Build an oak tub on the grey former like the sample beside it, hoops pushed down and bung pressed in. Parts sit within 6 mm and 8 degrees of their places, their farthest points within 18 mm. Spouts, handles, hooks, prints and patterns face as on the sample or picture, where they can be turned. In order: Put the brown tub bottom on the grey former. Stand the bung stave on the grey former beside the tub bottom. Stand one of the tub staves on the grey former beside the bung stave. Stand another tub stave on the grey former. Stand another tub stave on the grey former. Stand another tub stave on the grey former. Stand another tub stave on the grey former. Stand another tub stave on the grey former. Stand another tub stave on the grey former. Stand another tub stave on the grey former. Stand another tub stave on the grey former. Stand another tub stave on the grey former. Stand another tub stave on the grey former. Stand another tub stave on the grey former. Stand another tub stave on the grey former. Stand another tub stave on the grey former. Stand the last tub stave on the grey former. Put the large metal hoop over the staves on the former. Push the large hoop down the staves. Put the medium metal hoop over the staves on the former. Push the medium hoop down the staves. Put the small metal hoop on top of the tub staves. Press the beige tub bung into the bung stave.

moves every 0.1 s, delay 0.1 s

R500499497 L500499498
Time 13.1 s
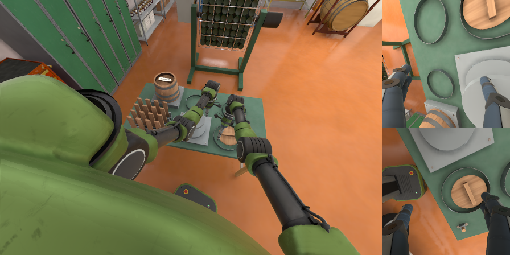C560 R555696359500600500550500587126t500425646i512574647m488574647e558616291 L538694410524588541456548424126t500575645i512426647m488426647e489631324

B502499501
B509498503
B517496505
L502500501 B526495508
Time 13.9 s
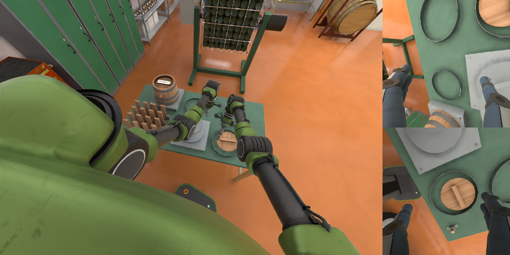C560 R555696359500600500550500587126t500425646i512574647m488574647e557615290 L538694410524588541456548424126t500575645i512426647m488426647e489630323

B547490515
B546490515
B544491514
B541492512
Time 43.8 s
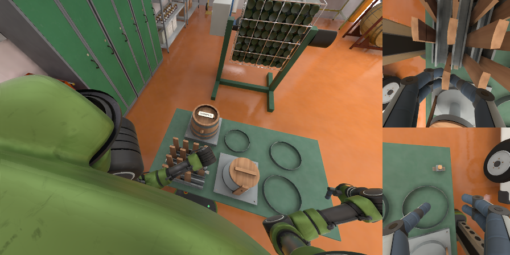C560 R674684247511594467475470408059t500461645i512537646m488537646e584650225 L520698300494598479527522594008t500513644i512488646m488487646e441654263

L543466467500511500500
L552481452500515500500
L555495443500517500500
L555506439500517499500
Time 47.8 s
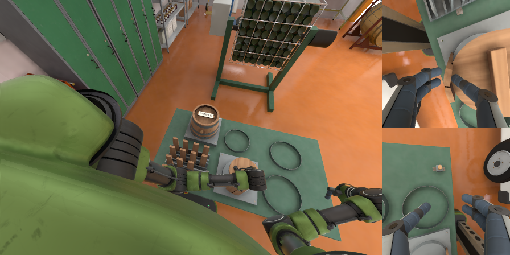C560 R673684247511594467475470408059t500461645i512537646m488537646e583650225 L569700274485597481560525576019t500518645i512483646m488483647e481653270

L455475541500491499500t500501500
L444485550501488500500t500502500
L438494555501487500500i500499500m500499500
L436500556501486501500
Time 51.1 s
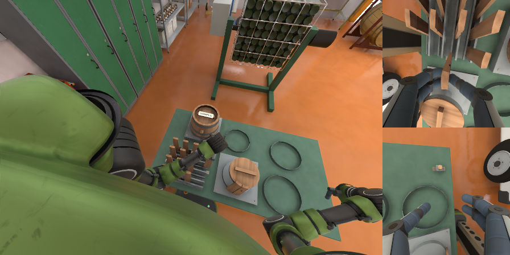C560 R674684247511594467475470408059t500461645i512537646m488537646e583650224 L531689309493597478525523594008t500512645i512486646m488487647e455656269

L540496431498494502500
L539501429499493501500
L540503430499493501500
L542505431500492500500
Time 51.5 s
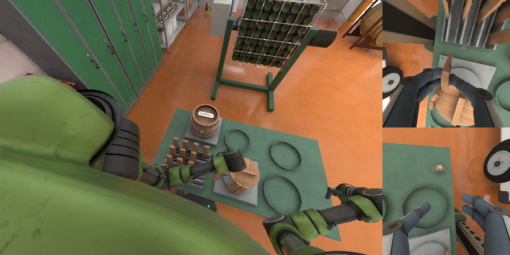C560 R673684247511594467475470408059t500461645i512537646m488537646e583650225 L547687284493597477517524595008t500512645i512486646m488487647e466655271

L548506436500491500500
L554507440501489499500
L560509448502487498500
L564511455503486498500
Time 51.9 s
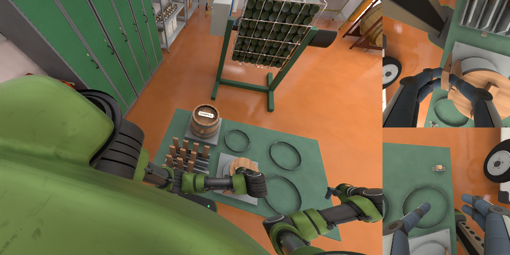C560 R673684247511594467475470408059t500461645i512537646m488537646e583650225 L564690264496597477506523597008t500512645i512486646m488487647e482652268

L564516469502486498500
L561520484502487498500
L546522502500490498500
L529520516500493498500
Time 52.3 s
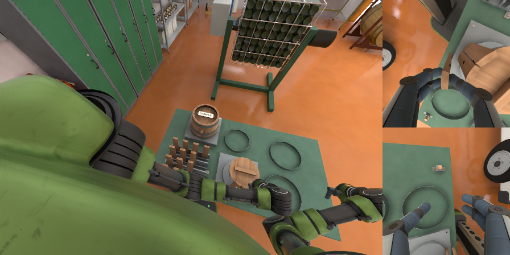C559 R673685247511594467475470408059t500461645i512537646m488537646e583650225 L582695257500598480493520598008t500512645i512486646m488487647e496647264

L512515521
L503508519
L499503512
hold
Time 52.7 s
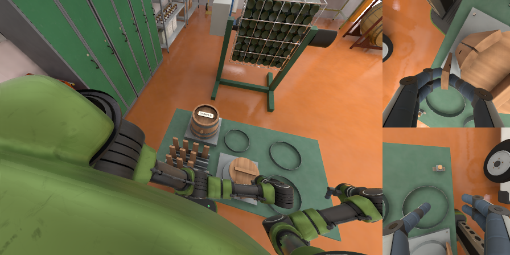C560 R673684247511594467475470408059t500461645i512537646m488537646e583650225 L588700263502598479489521597008t500512645i512486646m488487647e502644266

hold
hold
hold
hold
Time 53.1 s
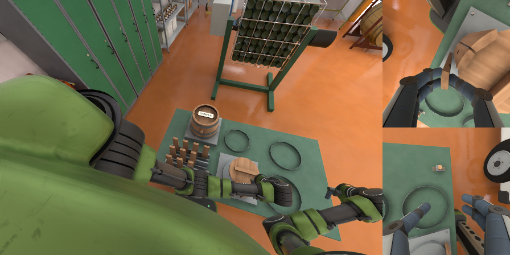C560 R673685247511594467475470408059t500461645i512537646m488537646e583650225 L588700264502598480489521597008t500512645i512486646m488487647e502644266

L498500505499501499500
L497501510498501498500
L497503513
L496503512500501499500
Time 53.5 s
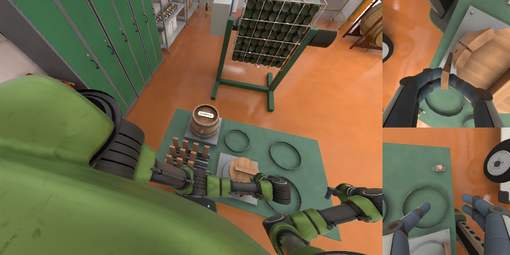C560 R673684247511594467475470408059t500461645i512537646m488537646e583650225 L588701266503598478490522597008t500512645i512486646m488487647e501645267

L495503508
L495504504
L496504502499500500500
L497504502
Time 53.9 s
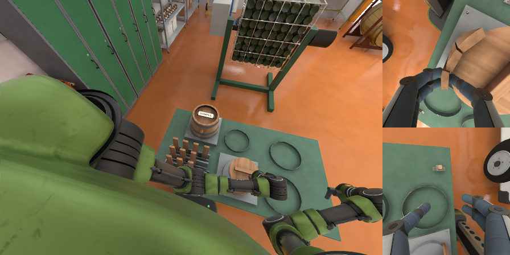C560 R673684247511594467475470408059t500461645i512537646m488537646e583650225 L587702268503598478491522597008t500512645i512486646m488487647e500645268

hold
L498501501
Lt500489496i500511496
hold
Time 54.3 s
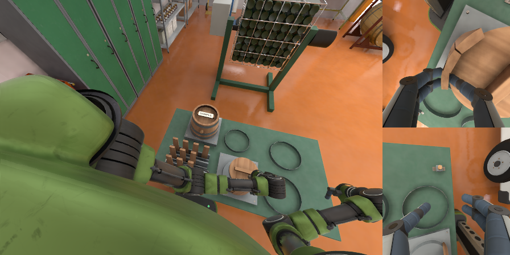C560 R673684247511594467475470408059t500461645i512537646m488537646e583650225 L586703269503597477491523597008t500512645i512486646m488487647e500645268

hold
Lt500494498i500505498m500506498
L499499499t500499500i500499500m500499500
L499498499t500501500i500498500m500498500
L499496500t500502499i500497500m500497500
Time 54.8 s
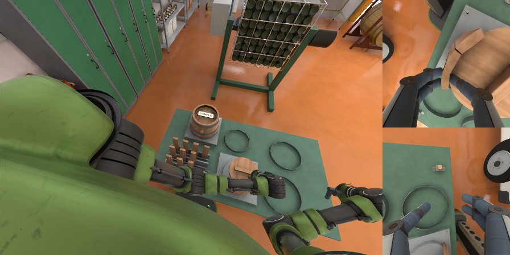C560 R673684247511594467475470408059t500461645i512537646m488537646e583650225 L586703269503597477491523597010t500513646i512486646m488486647e500645268

L498491500t500504500i500497500m500497500
L497483502t500507500i500495500m500495500
L490474510499502500500t500506500i500497500m500496500
L481469520499504500500m500498500
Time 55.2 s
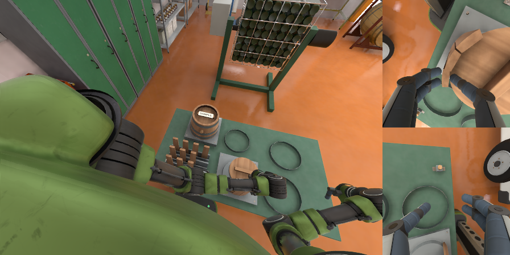C560 R673684247511594467475470408059t500461645i512537646m488537646e583650225 L586701269503597477491523597018t500517646i512482646m488482647e500646268

L468472535499506500500
L456479548500509500500
L448488556500510500500
L444495559500511500500
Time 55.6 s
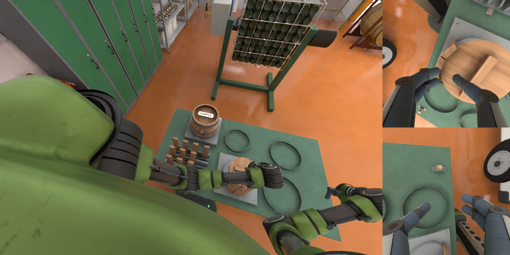C560 R673685247511594467475470408059t500461645i512537646m488537646e583650225 L578692279502597476496524597023t500521645i512480646m488480647e492649272

L443499559500511501500
L444501559500511501500
L444503559501511501500
L443504559501510500500
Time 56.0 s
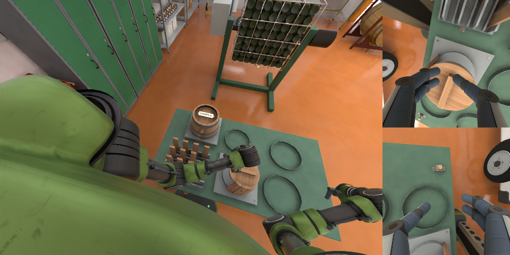C560 R673684247511594467475470408059t500461645i512537646m488537646e583650224 L560691298499597476509525597023t500521645i512480646m488480647e478653275

L442505559502510500500
L442506558502509500500
L444511555502508500500
L448517549502507500500
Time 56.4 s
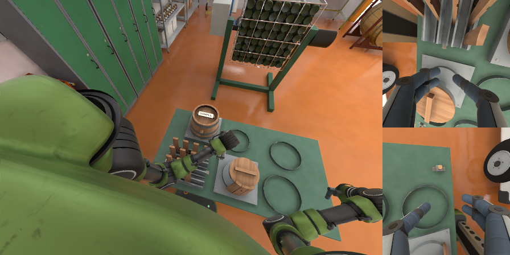C560 R673684247511594467475470408059t500461645i512537646m488537646e583650224 L539693320496597477521524595023t500521645i512480646m488480647e464655274

L460524536502506501500
L473528521
L486525509
L493519501
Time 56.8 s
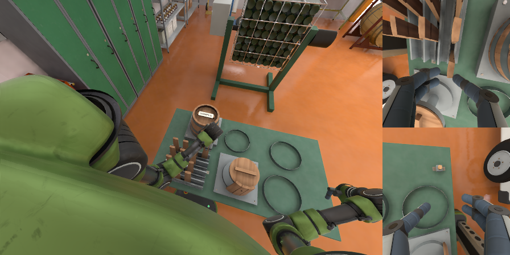C560 R674684247511594467475470408059t500461645i512537646m488537646e583650224 L528699331494597478526523594023t500521645i512480646m488480647e461656272

L497511499
hold
hold
hold
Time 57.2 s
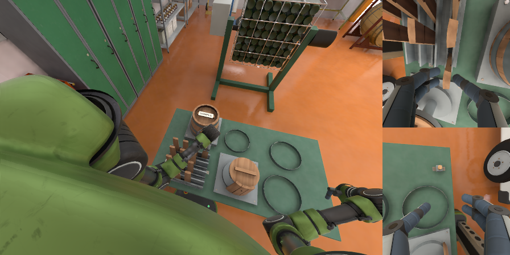C560 R674684247511594467475470408059t500461645i512537646m488537646e583650225 L526704332493598479527522594023t500521645i512480646m488480647e459656272

hold
L499500499500500499500t500495500i500504500m500506500
hold
L499501500t500495500i500504500m500506500
L499501500t500495500i500504500m500506500
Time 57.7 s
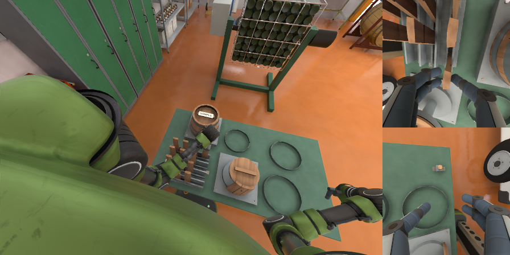C560 R674684247511594467475470408059t500461645i512537646m488537646e583650224 L526705332494598479527522594016t500517645i512483646m488485647e459656271

L499500500t500495500i500504500
Lt500501500i500504500m500501499
L500498500t500498499i500501500m500503499
L500497500t500492497i500504498m500507497
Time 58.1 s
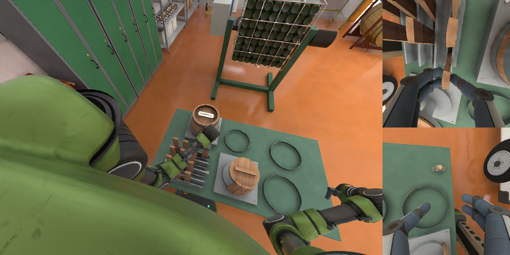C560 R674684247511594467475470408059t500461645i512537646m488537646e583650224 L526705332494598479527522594011t500515646i512487647m488487647e459656271

L502490500t500487495i500507497m500510496
L504481500t500486494i500508496m500511496
L510466498i500509497
L516455493499499500500t500488495
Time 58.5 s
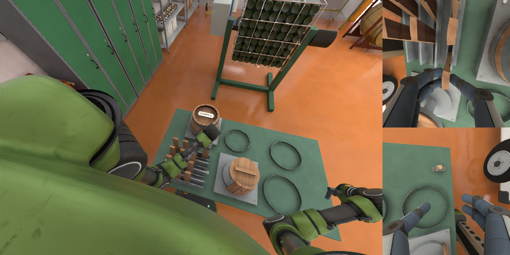C560 R674684247511594467475470408059t500461645i512537646m488537646e583650224 L528701332494598479527522594008t500513645i512487646m488488647e460656272

L522456472498497501500m500512496
L526465449498494502500
L526479429497493502500
L525489420497492502500
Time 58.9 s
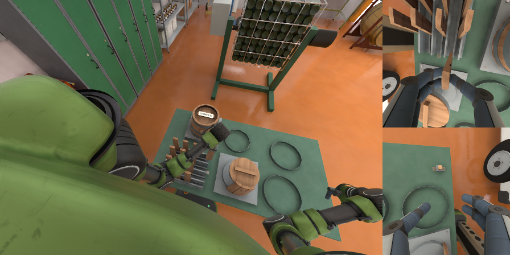C560 R673684247511594467475470408059t500461645i512537646m488537646e583650224 L535688322494597477523523595008t500513645i512487646m488488647e464655274

L524497416497492502500
L524501416497492502500
L527504417498491501500
L531505419498490500500
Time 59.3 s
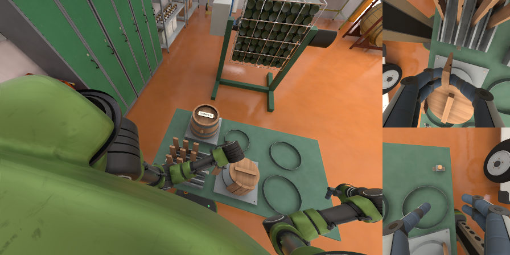C560 R673684247511594467475470408059t500461645i512537646m488537646e583650225 L544687295494597475514526596008t500513645i512487646m488488647e465655272

L539506423499489499500
L547507429500487498500
L558508438502485497500
L566509448502482496500
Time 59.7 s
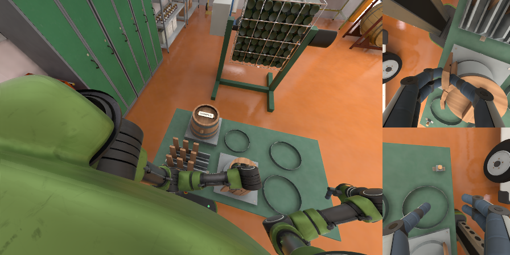C560 R674684247511594467475470408059t500461645i512537646m488537646e583650225 L558689270498597474501526597008t500513645i512487646m488488647e473654270

L574509461503479497500
L579509474503475498500
L580511488503471500500
L574514501502470501500
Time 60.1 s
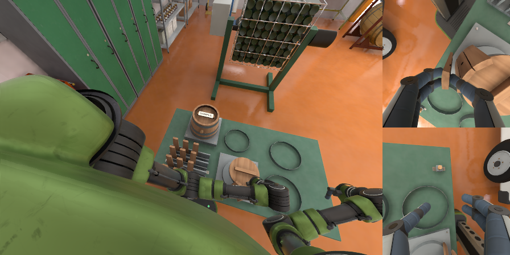C560 R673684247511594467475470408059t500461645i512537646m488537646e583650225 L582692258506597478478522595008t500513645i512487646m488488647e494648265

L552517516501476501500
L528519527500483500500
L507515528
L497509523
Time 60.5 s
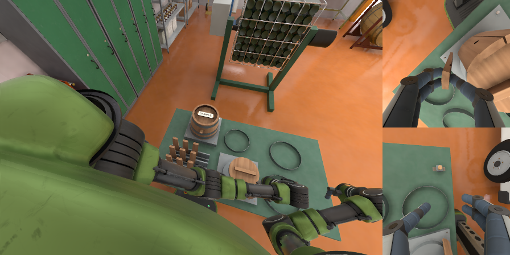C560 R673685247511594467475470408059t500461645i512537646m488537646e582650225 L598699264510598482453521586008t500513645i512487646m488488647e514636266

L495504514
hold
hold
hold
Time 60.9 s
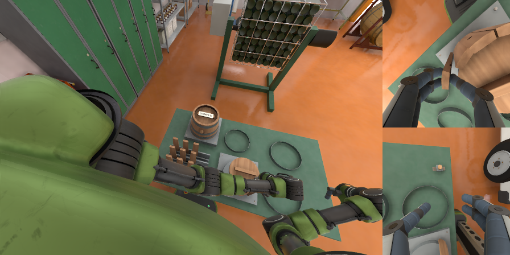C560 R673684247511594467475470408059t500461645i512537646m488537646e583650225 L598700267510598482453521586008t500513645i512487646m488488647e515636267

hold
hold
hold
hold
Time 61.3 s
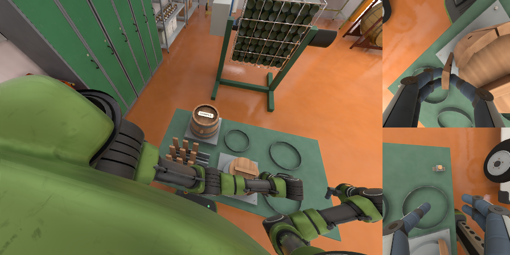C560 R673685247511594467475470408059t500461645i512537646m488537646e582650225 L598700267510598482453521586008t500513645i512487646m488488647e514636267

L497498500
hold
hold
hold
L496501503499501498500
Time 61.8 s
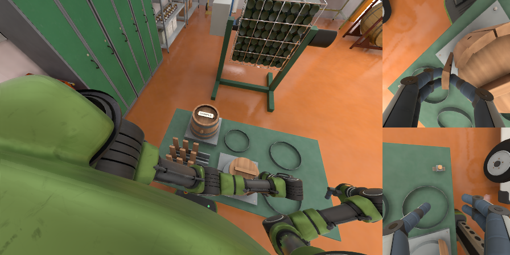C560 R673684247511594467475470408059t500461645i512537646m488537646e583650225 L598700267510598482453521586008t500513645i512487646m488488647e514637267

L493503506499502497500
L491504508
L492503508
L494503505t500489496i500510496m500512495
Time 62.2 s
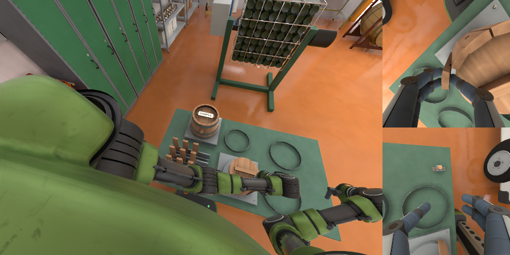C560 R673684247511594467475470408059t500461645i512537646m488537646e582650225 L597701269512597481454523586008t500513645i512487646m488488647e511639268

L495504503
L496504501
L497504501499500499500
hold
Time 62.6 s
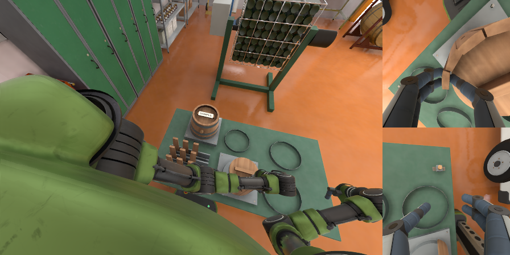C560 R673684247511594467475470408059t500461645i512537646m488537646e583650225 L595702270512597481455523586008t500513645i512487646m488488647e510640269

L498501501
hold
hold
hold
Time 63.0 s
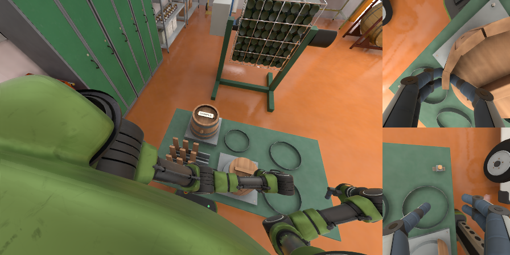C560 R673684247511594467475470408059t500461645i512537646m488537646e583650225 L595703271513597480455524586008t500513645i512487646m488488647e509640269

hold
hold
L499500499
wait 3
Lt500494498i500505498m500506498
L499499500t500501500i500501500m500501500
Lt500502500i500498500m500498500
L499497500t500503500i500497500m500497500
L498491500t500503500i500496500m500496500
L496482501t500505500i500494500m500493500
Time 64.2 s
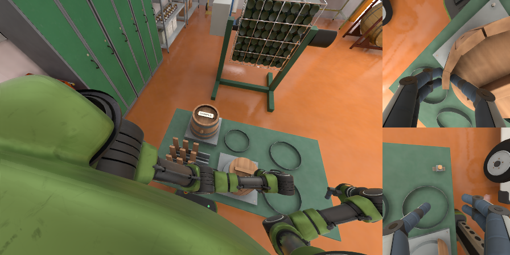C560 R673684247511594467475470408059t500461645i512537646m488537646e583650225 L595702271513597480455524586015t500517645i512484646m488485647e509640269

L486473503500503499500i500496500
L472467506500507499500m500496499
L452472510500512498500
L435480513500516498500
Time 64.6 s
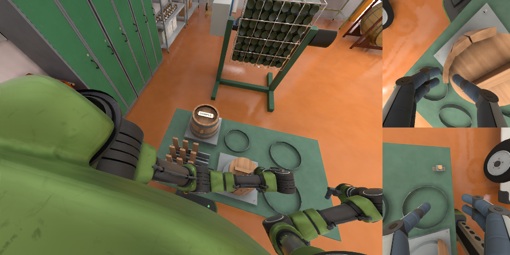C560 R673685247511594467475470408059t500461645i512537646m488537646e582650225 L590694272513597479459524588023t500520645i512481646m488480647e505642269

L423490515500519499500
L418496516500520500500
L417499516501519500500
L417501516501519501500
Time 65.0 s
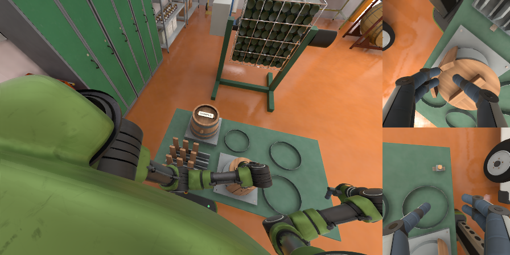C560 R673684247511594467475470408059t500461645i512537646m488537646e583650225 L567691277511597477478525594023t500521645i512481646m488480646e484652271

L417501516501519501500
L417502516501518501500
L417502515501518501500
L418502514502518501500
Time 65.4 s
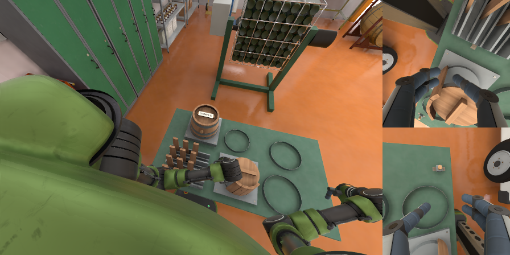C560 R673684247511594467475470408059t500461645i512537646m488537646e583650225 L536692283504597476501524597024t500521645i512481646m488480646e450655269

L418502514502517502500
L418504514502516502500
L421509512503515502500
L427515510503513502500
